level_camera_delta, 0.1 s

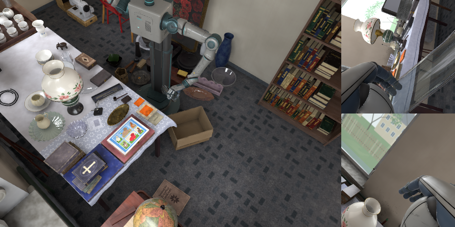R -477 771 1281, -16 94 -30, -45 -34 -83, 93, tips 15 -10 122, 21 103 119, 4 105 123, -13 105 119, -28 101 98. L 69 1522 1105, -28 78 -56, 93 37 6, 44, tips 15 -18 122, 21 -78 123, 4 -75 123, -13 -76 119, -28 -77 107. Camera 2258, 3 84 53, 100 -4 0

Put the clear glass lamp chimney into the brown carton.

R500500500 L554529491502493486485t501476493i500510499m499506499r500501500l500502501
